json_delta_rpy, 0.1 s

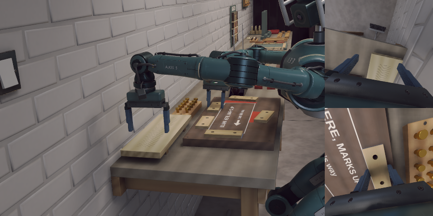R 438 -163 47, 8 0 -100, 100 -1 8, 49. L 546 407 126, 0 -1 -100, 100 0 0, 110. Base. Camera 114 1540 523, 31 -91 -27, -95 -30 -6

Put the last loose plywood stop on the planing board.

{"right": {"grip": 0.58}}
